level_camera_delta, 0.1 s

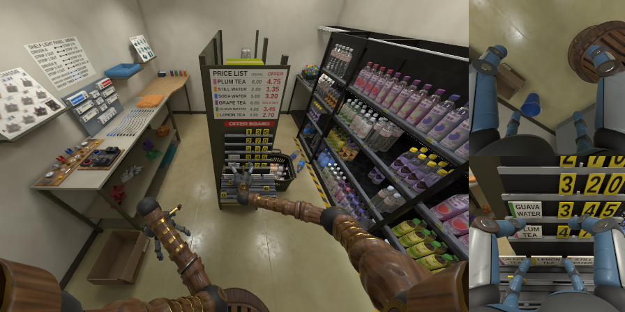R 52 818 724, 0 31 95, 71 67 -21, 120, tips 0 -69 179, 69 0 179, 0 70 179, -69 0 179. L -356 875 325, 0 100 0, 100 0 0, 195, tips 0 110 179, 110 0 179, 0 -110 179, -110 0 179. Base. Head 0 43. Camera 973, 0 68 73, 100 0 0

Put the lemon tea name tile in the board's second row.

R500503506500500500501t500500500i500500500m500500499r500500500 L500500500500500500500 B500500500 E500500
